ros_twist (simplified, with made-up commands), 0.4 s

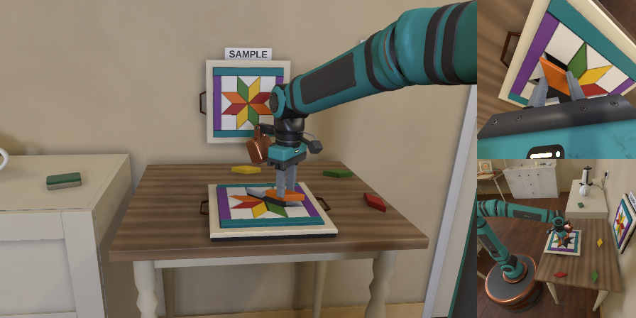R 588 -43 69, 0 0 -100, -46 89 0, 37. Base. Camera -121 414 424, 86 -39 -31, -41 -91 1

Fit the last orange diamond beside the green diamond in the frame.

twist: {linear: {x: -0.004, y: 0.002, z: -0.003}, angular: {x: 0.00, y: 0.00, z: 0.00}}
gripper: {position: 0.027}
cmd_vel: {linear: {x: 0.000, y: 0.000}, angular: {z: 0.000}}
